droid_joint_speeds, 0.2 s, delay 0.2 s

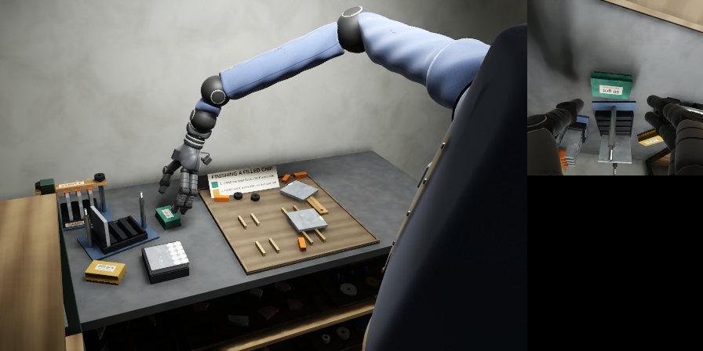R joints 96 46 -121 87 -40 13 -19, 896 -302 942, 20 36 -91, -89 45 -2, 104, tips 0 -64 177, 15 63 178, -15 63 178. Torso joints 831. Camera 97 611 1654, 41 -78 -46, -87 -49 5

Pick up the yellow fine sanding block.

[0.20, -0.38, -0.02, -0.04, -0.19, 0.36, -0.44, 0.33, 0.000, 0.000, 0.000, 0.000, 0.000, 0.000, 0.000, 0.000, 0.000, 0.000]
